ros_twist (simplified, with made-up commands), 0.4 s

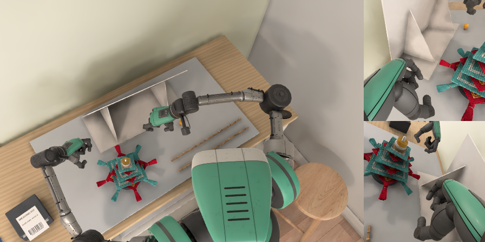R 487 -13 957, 1 0 -100, 53 85 0, 24, tips 16 20 106, 16 75 108, 6 43 74, -10 41 66, -21 39 59. L 556 263 909, -31 -29 -91, -68 73 1, 22, tips 16 -21 107, 17 -73 108, 7 -44 74, -10 -40 66, -22 -40 59. Base. Camera -45 374 2261, 35 -33 -88, -57 -82 8

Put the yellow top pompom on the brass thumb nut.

right_twist: {linear: {x: 0.064, y: -0.239, z: -0.100}, angular: {x: -0.02, y: 0.01, z: 0.06}}
right_gripper: {position: 0.014}
right_thumb: {thumb_x: 0.000, thumb_y: 0.002, thumb_z: -0.001}
right_index: {index_x: 0.004, index_y: -0.016, index_z: -0.010}
right_middle: {middle_x: 0.000, middle_y: 0.000, middle_z: -0.002}
right_ring: {ring_x: 0.000, ring_y: 0.000, ring_z: 0.000}
right_little: {little_x: 0.000, little_y: 0.000, little_z: 0.000}
left_twist: {linear: {x: 0.015, y: 0.034, z: 0.022}, angular: {x: 0.20, y: -0.21, z: 0.06}}
left_gripper: {position: 0.022}
left_thumb: {thumb_x: 0.000, thumb_y: 0.000, thumb_z: 0.000}
left_index: {index_x: 0.000, index_y: 0.000, index_z: 0.000}
left_middle: {middle_x: 0.000, middle_y: 0.000, middle_z: 0.000}
left_ring: {ring_x: 0.000, ring_y: 0.000, ring_z: 0.000}
left_little: {little_x: 0.000, little_y: 0.000, little_z: 0.000}
cmd_vel: {linear: {x: 0.000, y: 0.000}, angular: {z: 0.000}}
